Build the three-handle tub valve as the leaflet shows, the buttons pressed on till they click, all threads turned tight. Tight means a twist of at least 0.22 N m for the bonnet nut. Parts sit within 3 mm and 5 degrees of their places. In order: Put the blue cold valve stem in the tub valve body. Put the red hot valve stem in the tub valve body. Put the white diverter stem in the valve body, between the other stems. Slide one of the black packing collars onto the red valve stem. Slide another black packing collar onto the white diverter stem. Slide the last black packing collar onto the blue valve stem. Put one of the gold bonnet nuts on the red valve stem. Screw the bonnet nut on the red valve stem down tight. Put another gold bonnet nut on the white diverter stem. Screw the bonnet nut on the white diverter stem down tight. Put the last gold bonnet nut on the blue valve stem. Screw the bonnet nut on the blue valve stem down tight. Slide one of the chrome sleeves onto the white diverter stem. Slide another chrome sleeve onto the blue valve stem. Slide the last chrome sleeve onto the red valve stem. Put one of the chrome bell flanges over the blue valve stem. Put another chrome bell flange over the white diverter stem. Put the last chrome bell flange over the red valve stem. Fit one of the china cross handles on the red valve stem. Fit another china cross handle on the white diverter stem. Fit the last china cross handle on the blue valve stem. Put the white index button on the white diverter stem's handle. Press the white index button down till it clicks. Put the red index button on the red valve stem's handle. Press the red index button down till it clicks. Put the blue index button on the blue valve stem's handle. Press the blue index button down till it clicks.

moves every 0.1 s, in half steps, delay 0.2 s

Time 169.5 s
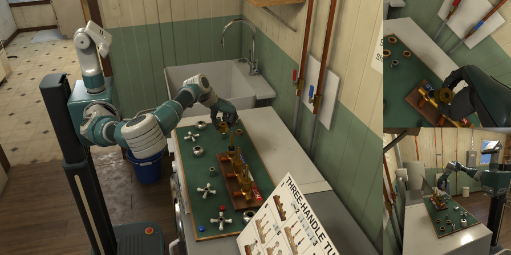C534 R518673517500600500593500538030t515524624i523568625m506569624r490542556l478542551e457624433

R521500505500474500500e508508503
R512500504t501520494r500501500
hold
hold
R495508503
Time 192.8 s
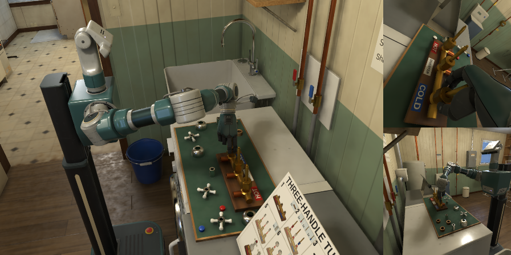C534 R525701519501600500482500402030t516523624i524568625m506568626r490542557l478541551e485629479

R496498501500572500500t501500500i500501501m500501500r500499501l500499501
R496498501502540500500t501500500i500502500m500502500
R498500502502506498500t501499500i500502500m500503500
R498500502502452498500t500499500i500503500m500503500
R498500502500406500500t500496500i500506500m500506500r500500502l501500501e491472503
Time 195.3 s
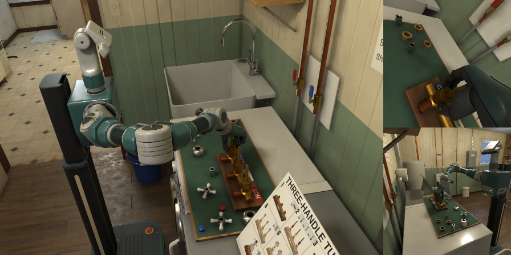C534 R525701519501600500574499567033t516522625i523571625m506569626r490540566l479539559e463632435

Rt501517496i499494498
Rt500516496i499493498m500491497r500500497l501500497
R500498502500504500500t500517496i499492498m500490497r500500497
R498500502500526500500t501525492i499488497m500487495l501501498e504508501
R498500502498554500500t502529491i499486497m499485495r500500497l500500498e510522502
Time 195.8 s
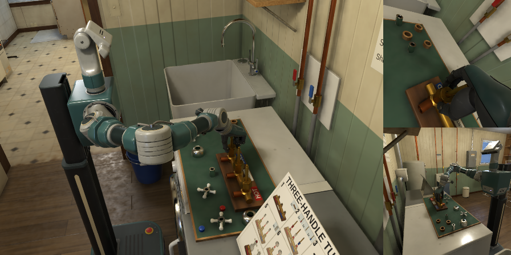C534 R525701519500600500574500567030t516524624i523570625m506569625r490540563l479539557e463632435

R498500500498574500500t502531489i498486496m499484494l500500498e519528509
R498500500500590500500r500501497l500500498
R498500500500604500500t502533487i498485495m500483493l500501498
R498500500498614500500r500501498l500501498
R498500500498620500500l500501498e558478594
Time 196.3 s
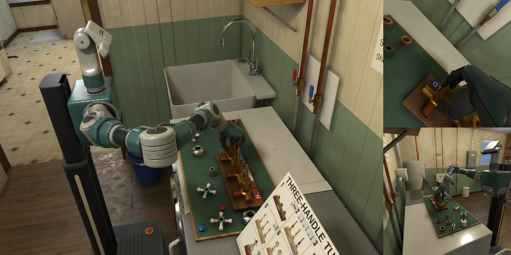C534 R525701519500600500596500527028t516525624i524569625m506568625r490540559l479540554e467635437

R498500498498622500500i497485496r499501499
R498498498498622500500
R496500497498622502500e542500596
R496500497500622502500r500501499l500501499e530484594
R496498497498608500500e517472584
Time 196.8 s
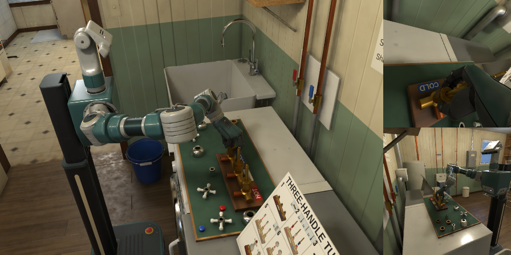C534 R525701519501600500575500433028t516525624i524568625m507568625r490541557l478541551e480632459

R496498499498586500500
R494498499500570500500e510500542
R494498497502564500500
R494498499500564500500
R494498499500564502500t505534487r500501500e509516524
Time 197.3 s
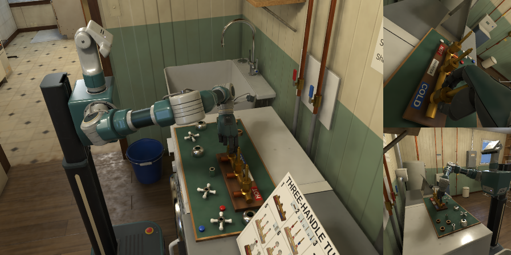C534 R525701519501600500500500400028t515525624i524568625m507568625r490542556l478542551e485629477

R494498501500566502500
R492498501502566500500
R492498501502554500500t509534487i497487496m498482493
R491498503502538502500
R491498505502526502500t513534487
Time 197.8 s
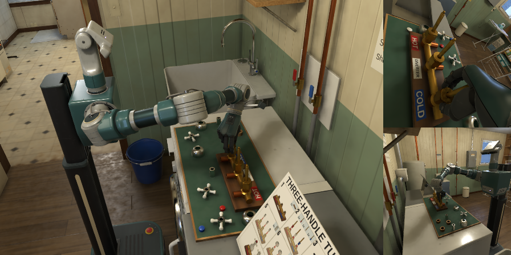C534 R525701519501600499448500415028t511525624i525567625m507568625r490543556l478542550e487632481

R495498503500494500500
R495498503500486498500t514534487
hold
R496498501
hold
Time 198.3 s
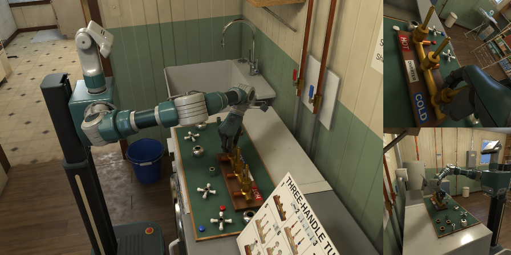C534 R525701518501600498439500421028t512525624i524567625m506568625r490543556l478542550e487633482

R498498502500500500500
Rt511534487
hold
hold
R498498502500500500500
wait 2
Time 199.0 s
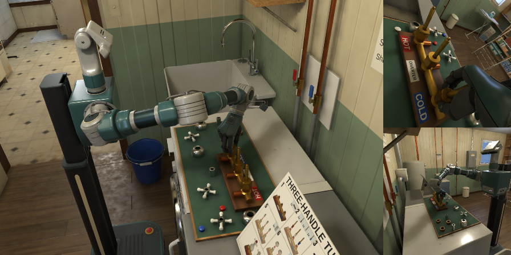C534 R525701518502600498440499420027t515526624i524567625m505569625r490543556l478542550e487633482

hold
Rt509530489i498488496m500483493
Rt504514497i499495499m500492498
Rt499500500i500501500m500500501
Rt500499500m500501500
Rt500499500i500502500m500502500
Rt500499500i500502500m500502499
Rt500497500i500504500m500503500
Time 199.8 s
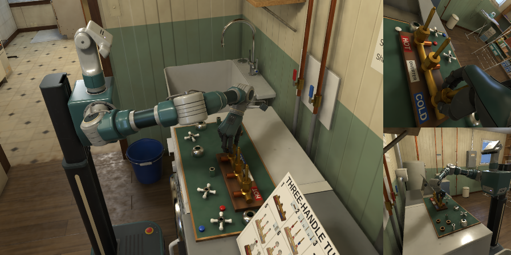C534 R526701518502600498440499420031t515523624i524568625m506570626r490543556l478542550e487633482

Rt500491500i499510500m500508500r500498503l500498504
Rt500493500m500506500r500497504l500499503
Rt500496500i500504500m501503500r500499505l501498506
Rr500499503l501499502
R496486501502502500500r500500502l501498503
R496466501502504500500t500503500i500499500m500498500r500499505l500499504e491472503
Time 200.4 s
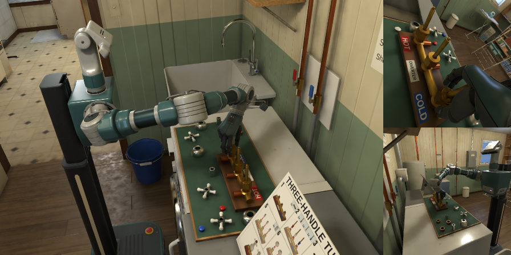C534 R526701518502600498440499420047t515516624i524578625m506578626r490541560l478540554e487633482

R496440499t500506500i500495500m500494500e487456506
R498422502t500505500e485454506
R498404502t500504500i500495500e480448509
R498390500t500504499i499498500m500497499e470422526
R491392495500498500500t500499500m500499500e459410528
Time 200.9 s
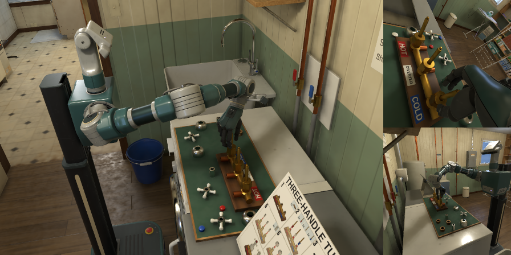C534 R525691518502600499438500421038t515521624i524574625m506573626r490540566l478539559e485626483

R481404489500496500500t500503499i500498499m500498499e455416519
R463456476500492502500t501511498i500494499m500494498r500501498l501501498e461444488
R445516461499488504500t500501500i501500500m500500499r500501500l501500500e472470455
R436566454499488504500t500497501i500501501m500502501
R438582458498488502500r500500501l500500501
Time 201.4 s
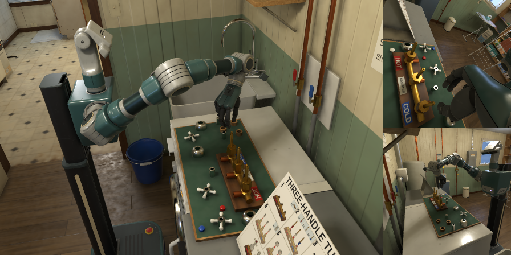C534 R522669516501600499441500419029t515525623i524570625m506569625r490540566l478539559e475607485

R444588467498488502500
R450592472498488502500
R461594476497488504500
R469594481497488504500e524550475
R479580491498488502500e525552484
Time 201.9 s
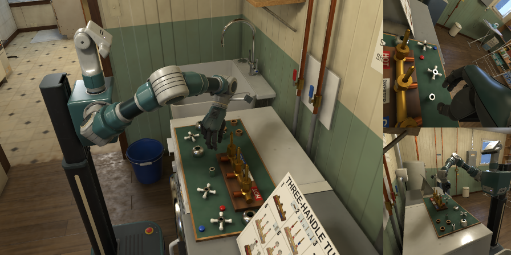C534 R508689505500600498450498413033t515523624i524571626m506571625r490541566l479539560e473608472

R488564496500490502500e522548487
R494536501500494500500e515532494
R496516501
hold
hold
